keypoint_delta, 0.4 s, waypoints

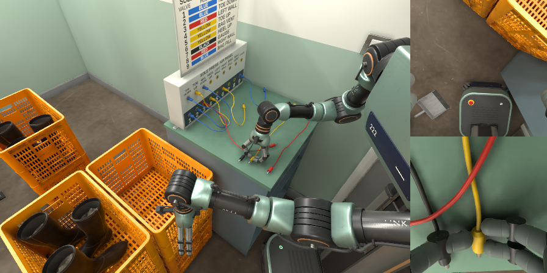R 197 819 648, -17 96 -24, 79 -2 -61, 8, tips 0 -14 130, 12 10 130, -12 12 131. L -67 736 309, 0 100 0, 6 0 100, 126, tips 0 75 145, 12 -74 147, -12 -74 147. Base. Camera 823, -1 72 69, 100 2 0

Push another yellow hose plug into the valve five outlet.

R500501500505500496493500505t500519485i500485491m500483489 L500500500 B500500500
